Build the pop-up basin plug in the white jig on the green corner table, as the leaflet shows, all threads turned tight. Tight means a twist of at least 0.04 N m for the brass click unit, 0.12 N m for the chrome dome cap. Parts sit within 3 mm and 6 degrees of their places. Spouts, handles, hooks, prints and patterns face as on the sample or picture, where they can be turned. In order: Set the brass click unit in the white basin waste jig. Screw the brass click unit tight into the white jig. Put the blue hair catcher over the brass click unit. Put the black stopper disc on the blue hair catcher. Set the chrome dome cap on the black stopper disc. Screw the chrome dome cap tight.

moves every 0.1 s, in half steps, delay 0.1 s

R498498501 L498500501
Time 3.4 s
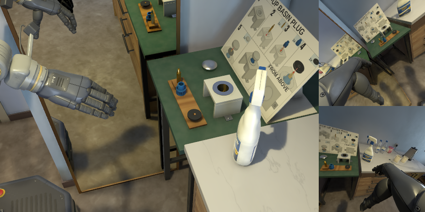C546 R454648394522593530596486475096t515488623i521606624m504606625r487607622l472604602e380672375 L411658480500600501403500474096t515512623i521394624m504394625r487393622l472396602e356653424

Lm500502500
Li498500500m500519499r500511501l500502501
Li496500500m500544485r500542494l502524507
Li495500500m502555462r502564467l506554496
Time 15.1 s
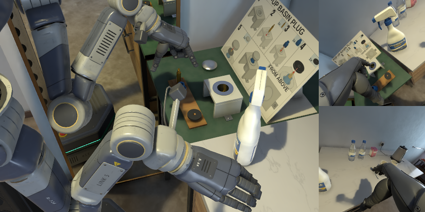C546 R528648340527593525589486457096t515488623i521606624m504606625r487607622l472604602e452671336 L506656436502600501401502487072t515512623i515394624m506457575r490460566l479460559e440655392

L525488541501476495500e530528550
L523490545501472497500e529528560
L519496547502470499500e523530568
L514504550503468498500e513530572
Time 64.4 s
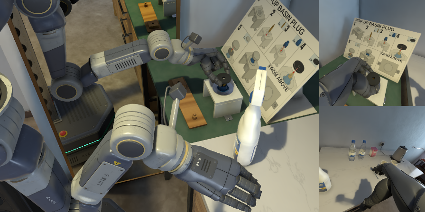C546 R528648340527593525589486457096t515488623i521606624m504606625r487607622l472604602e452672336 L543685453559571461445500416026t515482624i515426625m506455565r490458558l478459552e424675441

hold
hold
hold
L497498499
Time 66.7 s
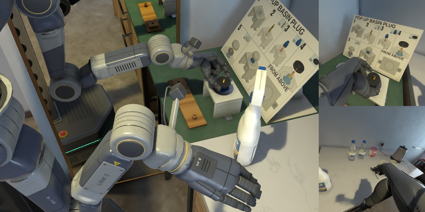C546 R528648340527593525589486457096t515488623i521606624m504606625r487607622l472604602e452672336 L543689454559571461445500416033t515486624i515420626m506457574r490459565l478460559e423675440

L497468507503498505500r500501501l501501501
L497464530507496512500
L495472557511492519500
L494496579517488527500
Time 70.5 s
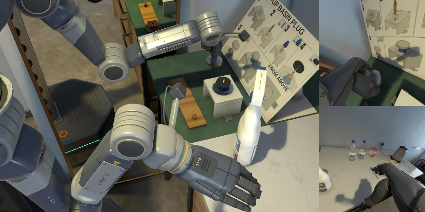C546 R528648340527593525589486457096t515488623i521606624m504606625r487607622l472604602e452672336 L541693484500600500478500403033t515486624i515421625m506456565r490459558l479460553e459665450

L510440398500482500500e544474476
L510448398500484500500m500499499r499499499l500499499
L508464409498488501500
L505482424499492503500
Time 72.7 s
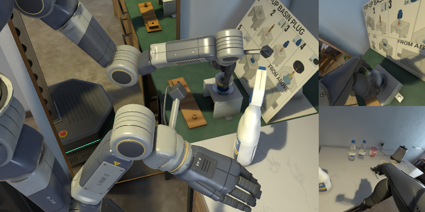C546 R528648340527593525589486457096t515488623i521606624m504606625r487607622l472604602e452672336 L544685453500600500493500400033t515486624i515421625m506455563r489458556l478458551e469659439

L497504502502518499500t501484498i502516498
L497504502500542500500
L497500499499568498500t500484498
L497500499499588498500
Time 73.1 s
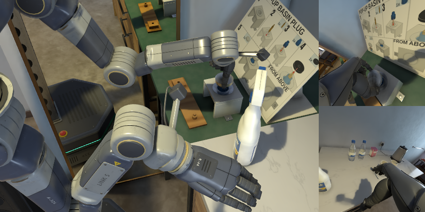C546 R528648340527593525589486457096t515488623i521606624m504606625r487607622l472604602e452671336 L545685453500600500477500403033t515486624i515421625m506455563r490457556l478458551e466662441

L498502501500602500500
L498502501500608500500
L497500499500608500500
L497500499500608500500
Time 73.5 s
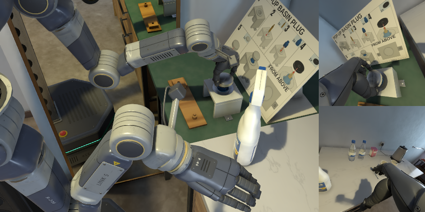C546 R528648340527593525589486457096t515488623i521606624m504606625r487607622l472604602e452671336 L544686453500600500418500443033t515486624i516421625m506455563r490457556l478458551e452668446

L498500501500608500500
L498500501500608500500
L498500501500610500500
L498500501498610501500
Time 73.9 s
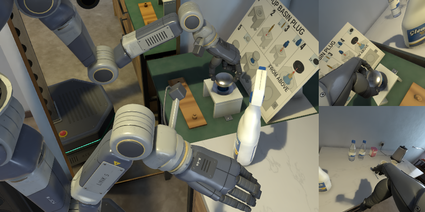C546 R528648340527593525589486457096t515488623i521606624m504606625r487607622l472604602e452671336 L544686453500600501402500521033t515486624i516421625m506455563r490457556l478458551e451668453

L498500501498608501500
L497500499498608501500
L497500499500610500500
L497500499500610500500t502484498
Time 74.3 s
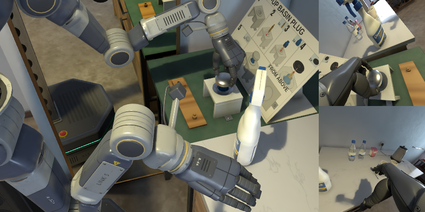C546 R528648340527593525589486457096t515488623i521606624m504606625r487607622l472604602e452671336 L544686453500600500449500586033t515486624i516421625m506455563r490457556l478458551e463659463

L497500499501608502500
L497500499501596502500
L497498499501578502500
L497498499501544502500
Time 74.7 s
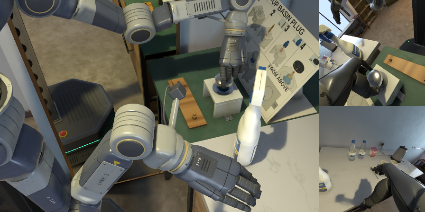C546 R528648340527593525589486457096t515488623i521606624m504606625r487607622l472604602e452672336 L544686453501600500525500597033t517486624i516421625m506455563r490457556l478458551e480640466

L497498499501516502500
hold
hold
L496500498500502500500t499488499i500512499
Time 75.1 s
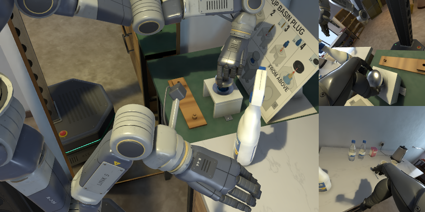C546 R528648340527593525589486457096t515488623i521606624m504606625r487607622l472604602e452672336 L544686453500600500544500590033t517486624i516421625m506455563r490457556l478458551e485634464

Lt500496500i500504500
L497500499500476500500t500501500i500499500
L497500499502444499500t500502500i501498500
L497500499502420499500t500503500i500497500
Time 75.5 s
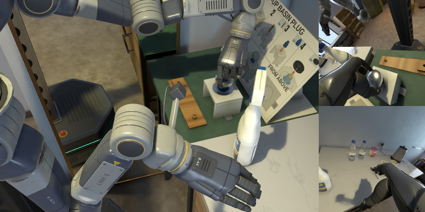C546 R528648340527593525589486457096t515488623i521606624m504606625r487607622l472604602e452671336 L544686453500600500538500592035t517488625i516421626m506455563r490457556l478458551e484636465

L496500500500406500500t500504500i500496500e427582507
L496498500498400501500t499503500i499496500m500501505r500502503l501502504
L496498498498400501500m500500506r500501503l500501503
L499498498500400500500m500500506r500502507l501502506
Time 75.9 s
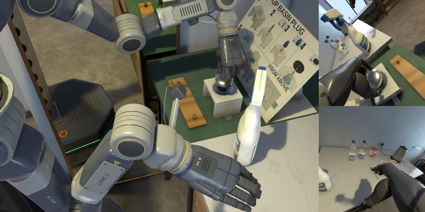C546 R528648340527593525589486457096t515488623i521606624m504606625r487607622l472604602e452672336 L544686453500600500472500596040t517491625i516416626m506456564r490457557l478459552e468653466

L501498497500400500500t499500500m500500506r500500504l500500503
L499498498500402500500m500501505r500500504l500500503
L499498498500402500500r500500502l500500502
L499498498500400500500m500500502r500500502
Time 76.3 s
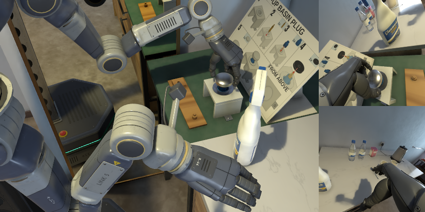C546 R528648340527593525589486457096t515488623i521606624m504606625r487607622l472604602e452671336 L544686453499600500414500551041t516492625i515415626m506456572r490459563l478460557e455665458

L499500498500400500500
L497500499500400500500r500501501l501500501
L498500501500400500500r500501501
L500500500501400502500
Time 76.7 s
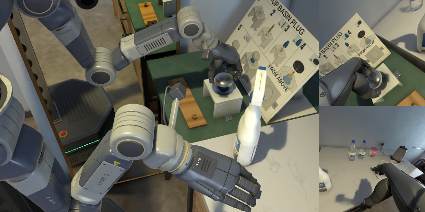C546 R528648340527593525589486457096t515488623i521606624m504606625r487607622l472604602e452671336 L544686453500600499402500478041t515492625i515415626m506456574r490459565l478461559e449669450

L500500500501400502500r500500501
L498498501501400502500
L497498499501402502500t500497500i500503500
L497498499500412500500t500496500i500504500
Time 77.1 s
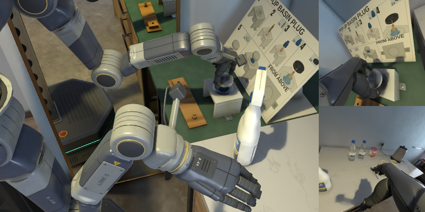C546 R528648340527593525589486457096t515488623i521606624m504606625r487607622l472604602e452671336 L544686453500600499444499417041t515492625i515415626m506456574r490459566l479461559e458666444

L497498499500428500500i500504500
L497498499501466502500t500496500i500504500
L497498499501506502500i500505500
L498498501500540500500t500497500i500500499
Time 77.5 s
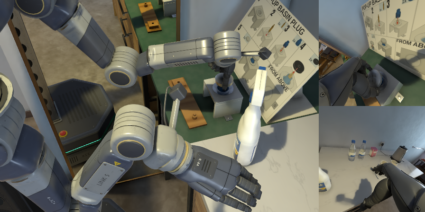C546 R528648340527593525589486457096t515488623i521606624m504606625r487607622l472604602e452671336 L544686453500600500490500400035t515488625i515419626m506456574r490459566l479461559e468660439

L498500501499566498500i501503500e455530530
L498500501500588500500t500492499i501509499m500500498r500500498l500500499
L497500499500602500500t500486498i501515498m500500497r500500497l500500497
L497500499500608500500t500485498i501515498m500500497l501500497
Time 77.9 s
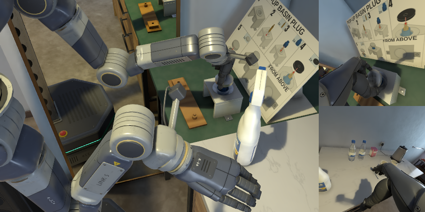C546 R528648340527593525589486457096t515488623i521606624m504606625r487607622l472604602e452672336 L544686453500600500447500415034t515487625i515420625m506456574r490459566l479461559e459666444

L497498499499610498500t500484498i501517498m500500497r500500497
L497498499499608498500m500500497r500500497l501499498
L498498501499608498500m500500497l500500498
L498498501500610500500m500500497r500500497l500500498
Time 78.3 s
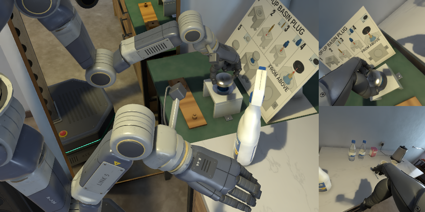C546 R528648340527593525589486457096t515488623i521606624m504606625r487607622l472604602e452672336 L544686453499600500402499481032t515486624i515421625m506456570r490460562l479460556e449669450

L498498501500610500500m500500497l500500498
L497498499498608501500
L497498499498608501500m500500497r500499497l500499498
L498498501498610501500
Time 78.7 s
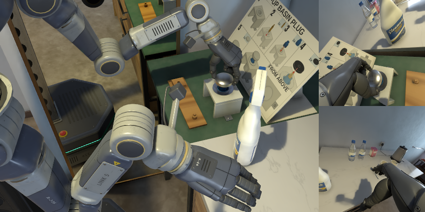C546 R528648340527593525589486457096t515488623i521606624m504606625r487607622l472604602e452672336 L544686453500600501419499559032t515486624i514422625m506456566r490460559l479460553e456665459

L498498501498610501500
L497498499498608501500m500499498r500499499l500499499
L497498499500606500500
L497498499500596500500
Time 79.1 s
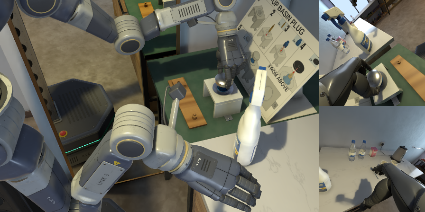C546 R528648340527593525589486457096t515488623i521606624m504606625r487607622l472604602e452672336 L544686453500600500488500599032t516486624i514422626m506456564r490459557l478459552e472650467

L497498499500578500500r499499499
L497496499500544500500
L497496499501516502500
hold
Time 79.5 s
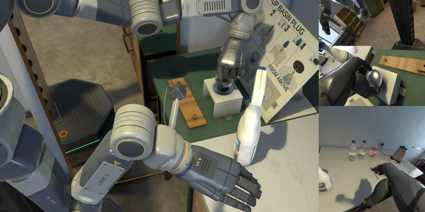C546 R528648340527593525589486457096t515488623i521606624m504606625r487607622l472604602e452672336 L544686453500600500542500591033t516486624i515421626m506455563r490458556l478458551e484635465

hold
L497496499500502500500t499488498i501512498
Lt500496500i501504500
L498498497500476500500t500501500i500499500
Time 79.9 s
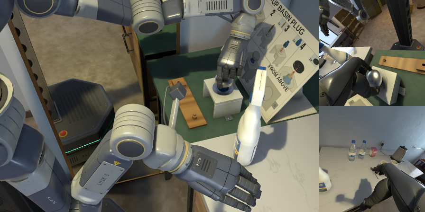C546 R528648340527593525589486457096t515488623i521606624m504606625r487607622l472604602e452672336 L544686453500600500544500590033t516486624i514421626m506455563r489458556l478458551e485634465

L498498497500444500500t500503500i500498500
L497498499500420500500t500503500i500497500
L496498500500406500500t500504500i500496500
L497498499500402500500t500504500i500496500m500501505r500500503l501502502e422580496
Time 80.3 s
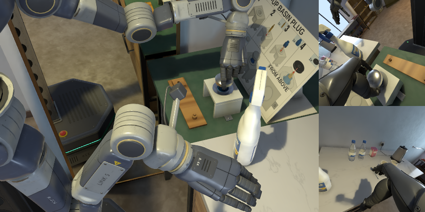C546 R528648340527593525589486457096t515488623i521606624m504606625r487607622l472604602e452672336 L544686453500600500510500600037t516489624i515419626m506455563r489458556l478458551e477644467

L497498499500400500500t499502500m500501506r500501504l500501503
L499498498500400500500m500499507r501502507l501502506
L499498498500400500500m500500506r500500504
L499498498500400500500m500500505r500500504l500500502
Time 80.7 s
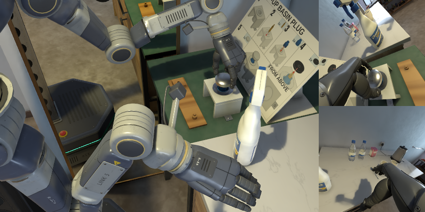C546 R528648340527593525589486457096t515488623i521606624m504606625r487607622l472604602e452672336 L544686453500600500439500579042t515492625i515415626m506456568r490459560l478460554e461661463

L499498498500400500500m500501504r500500502l500500502
L499498498500402500500r500500502
L499500498500402500500r500500502
L499500498500400500500l501500501
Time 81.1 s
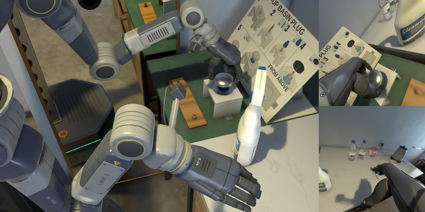C546 R528648340527593525589486457096t515488623i521606624m504606625r487607622l472604602e452672336 L544686453500600500401500515041t515492625i515415626m506456574r490459564l478461558e450669454

L499498498500400500500r500501501l501500501
L497500499501400502500
L498500501501400502500
L500498500501400502500
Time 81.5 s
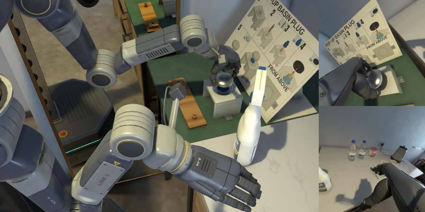C546 R528648340527593525589486457096t515488623i521606624m504606625r487607622l472604602e452672336 L544686453500600499417500444041t515492625i515415626m506457574r490459566l479461559e452669447

L499498498501400502500t500497500i500503500
L497498499501412502500t500496500i500504500
L497498499500430500500i500504500
L497498499500466500500t500496500i500505500
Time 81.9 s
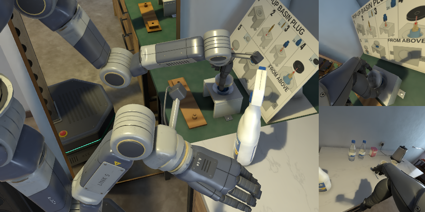C546 R528648340527593525589486457096t515488623i521606624m504606625r487607622l472604602e452672336 L544686453500600500475500403038t515490625i515417626m506457574r490460566l479461559e465662441

L497498499500504500500i500505500
L497498502500540500500t500497500i501500500
L497500502500568500500i501504500
L497500499500588500500t500491499i501509499m500500498r500500498l500500498e442532535
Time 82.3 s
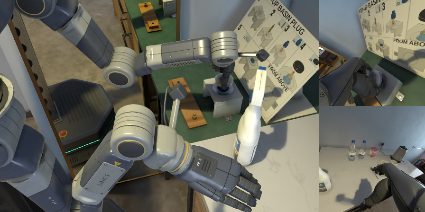C546 R528648340527593525589486457096t515488623i521606624m504606625r487607622l472604602e452672336 L544686453500600500477500403035t515488625i515420626m506457574r490460566l479461559e465662441

L497500499500602500500t500486498i501515498m500500497r500500497
L498500501500608500500t500486498i501515498m500500497l501500497
L497498499500610500500t500484498i501517497m500500497r500500497
L497498499499610498500m500500497r500500497l501499498
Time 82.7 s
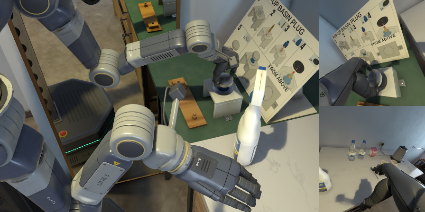C546 R528648340527593525589486457096t515488623i521606624m504606625r487607622l472604602e452672336 L544686453499600500418499443033t515486624i515421625m506456571r490460563l479461557e452669448

L498498501499608498500m500500497l500500498
L497498499499608498500m500500497r500500497l500500498
L497498499499608498500
L498498501498610501500m500500497r500499497l500499498
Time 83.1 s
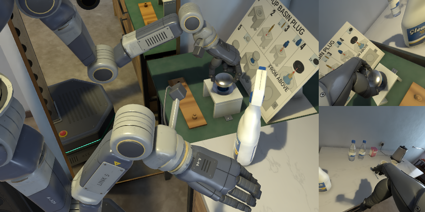C546 R528648340527593525589486457096t515488623i521606624m504606625r487607622l472604602e452672336 L544686453500600501402499521032t515486624i514421625m506456568r490460560l479460554e451668454

L498498501498610501500
L498498501498610501500i502516498m500500497r500499498l500499498
L497498499498608501500
L497498499498608501500
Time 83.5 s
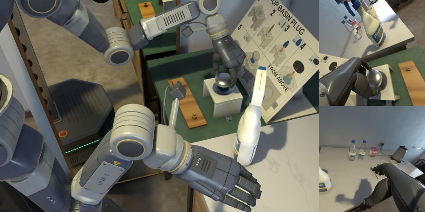C546 R528648340527593525589486457096t515488623i521606624m504606625r487607622l472604602e452672336 L544687453500600501449499586032t515486624i515421625m506456565r490459558l479459552e463658464

L497498499498608501500m500499499r499499499l500499499
L497496499498596501500
L497496499500578500500
L497496499500544500500
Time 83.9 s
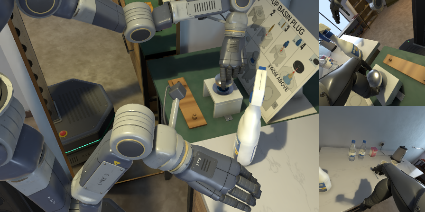C546 R528648340527593525589486457096t515488623i521606624m504606625r487607622l472604602e452672336 L544687453500600500525500597033t515486624i515421625m506456563r490458556l478458551e480640467

L497496499500514500500
hold
hold
L496496498500504500500t500492499i501509499
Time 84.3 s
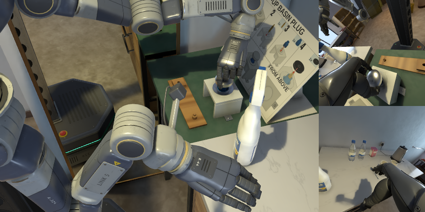C546 R528648340527593525589486457096t515488623i521606624m504606625r487607622l472604602e452672336 L544687453500600500543500590033t516486624i515421625m506455563r490458556l478458551e485634465

Lt501500500i500501500
L499496498501476502500t500502500i500498500
L499498498500444500500t500502500i500497500
L496498500500420500500t499503500i500496500
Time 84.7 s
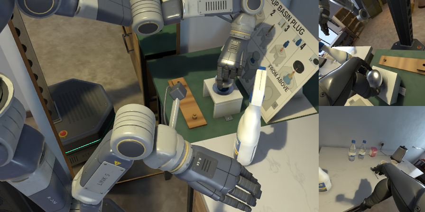C546 R528648340527593525589486457096t515488623i521606624m504606625r487607622l472604602e452672336 L544687453500600500538500592035t516488624i515420626m506455563r490458556l478458551e484636466

L496498500500406500500t499504500i500496500m500501503r500501502l500501501
L497498499500400500500m500500506l501503503e424578495
L498498497500400500500m500500506r500501506l500501504
L498498497499402498500m500500506r500501504l500501503
